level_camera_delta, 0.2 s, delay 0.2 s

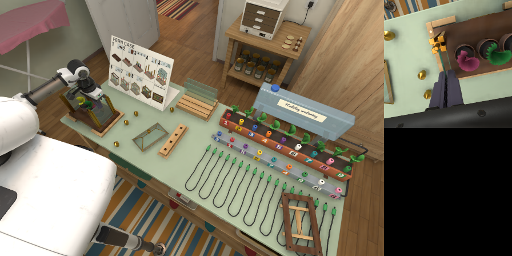R -450 767 646, 0 100 0, -86 0 50, 2. Base. Camera 916, 1 83 56, 100 -1 0

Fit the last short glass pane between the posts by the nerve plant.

R500501500500500500522 B500500500
